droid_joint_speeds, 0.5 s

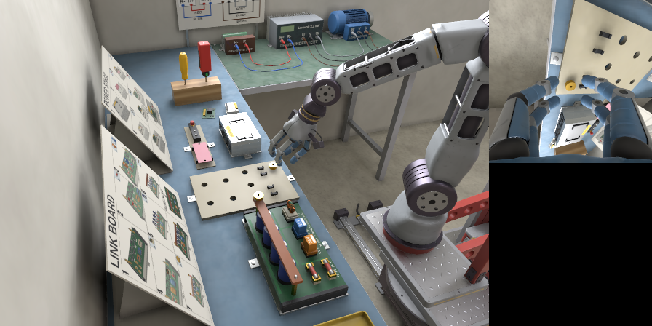R joints 29 -9 128 0 39 -44, 676 -202 60, 32 -18 -93, 92 27 27, 34, tips 18 -25 146, 18 25 146, -18 25 146, -18 -25 146. Torso joints 148. Base. Camera 1037 591 715, -23 -75 -62, -96 29 0

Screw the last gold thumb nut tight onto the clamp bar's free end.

[0.04, 0.46, -0.46, 0.07, 0.68, -0.07, 0.73, 0.000, 0.000, 0.000, 0.000, 0.000, 0.000, 0.000, 0.000, 0.000, 0.000, 0.000, 0.000, 0.000, 0.000, 0.000, 0.000]
